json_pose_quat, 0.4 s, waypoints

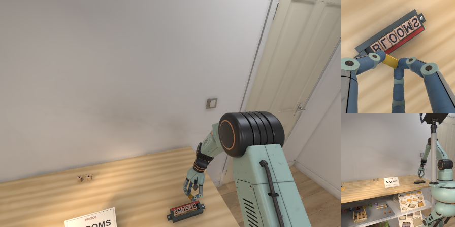R 412 -6 890, -18 33 -93, 87 49 1, 16, tips 0 -31 148, 6 5 145, -7 5 146. Base. Camera 61 187 1566, 86 -22 -46, -25 -97 0
{"arm": {"position": [0.412, -0.006, 0.890], "rotation": [0.163, -0.495, -0.848, -0.101], "gripper": 0.016, "thumb": [0.000, -0.031, 0.148], "index": [0.006, 0.005, 0.145], "middle": [-0.007, 0.005, 0.146]}, "base": [0.000, 0.000, 0.000]}

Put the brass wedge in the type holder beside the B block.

{"arm": {"position": [0.387, -0.040, 0.883], "rotation": [0.188, -0.670, -0.707, -0.130], "gripper": 0.001, "thumb": [0.000, -0.021, 0.145], "index": [0.000, -0.001, 0.141], "middle": [-0.001, 0.000, 0.142]}}
